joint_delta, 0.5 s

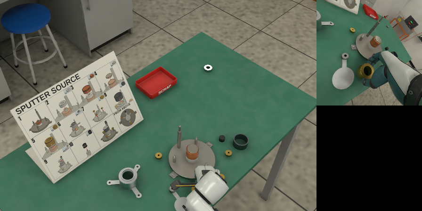R joints 1 12 108 -15 -82 46, 423 -356 34, 0 0 -100, 71 -70 0, 48, tips 15 15 125, 24 78 125, 6 77 125, -10 43 56, -22 42 51. Torso joints 392. Base. Camera 38 185 1166, 49 -45 -74, -68 -73 -1

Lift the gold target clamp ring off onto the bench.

R500501503501497499513t500493500i500507500m500508500r500499501l501499501 B500500500
